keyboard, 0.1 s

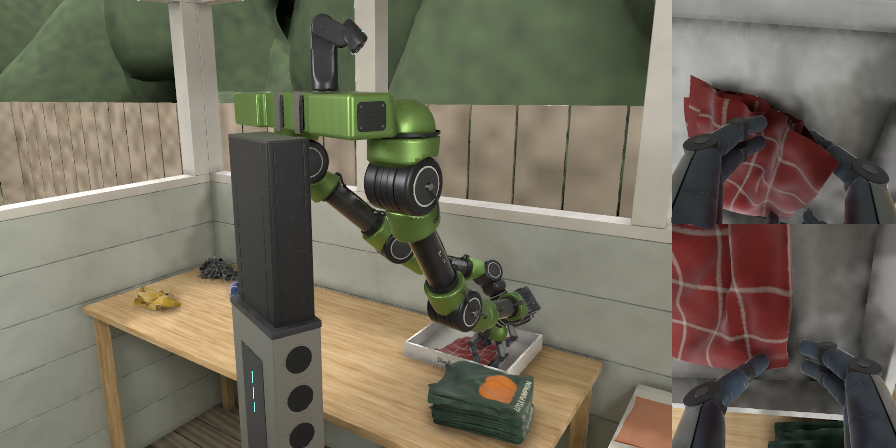R 430 825 1520, -11 99 8, 79 14 -60, 32, tips 0 -25 145, 12 24 147, -12 24 146. L 494 825 1642, -11 99 8, 79 13 -60, 37, tips 0 28 145, 12 -26 147, -12 -26 146. Base. Camera 1659, -1 25 97, 100 2 0

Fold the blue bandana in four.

R> d3 r2 s2 k1 l1 L> d4 r2 s3 k1 l1 x1
